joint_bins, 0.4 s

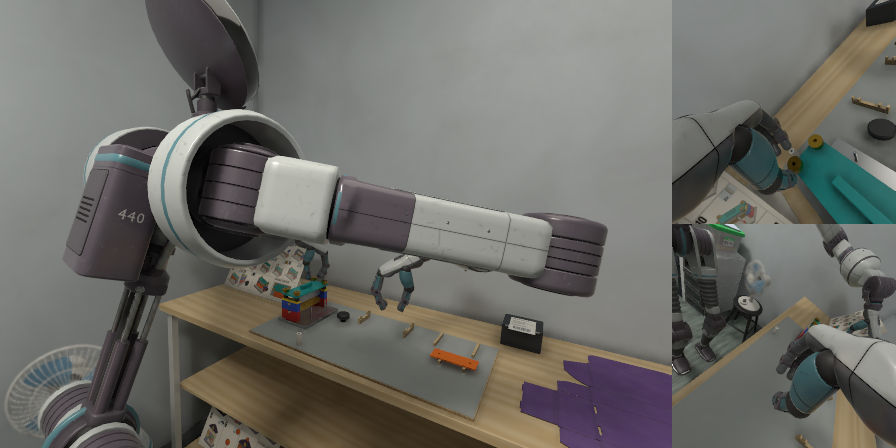R joints 94 51 -87 104 -66 68 112, 593 -135 177, 0 0 -100, -38 93 0, 31, tips 21 32 153, 34 83 155, 9 84 154. L joints 75 64 -69 108 52 -55 38, 713 318 140, 0 1 -100, -98 20 1, 35, tips 21 -28 154, 33 -83 155, 9 -83 154. Torso joints 512. Camera -243 -659 550, 73 67 -14, 68 -73 4

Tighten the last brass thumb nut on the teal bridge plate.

128 128 128 129 128 128 128 67 128 128 128 128 128 128 128 128 128 131 117 129 120 126 123 127 58 128 125 127 128 128 128 128 128 128 128
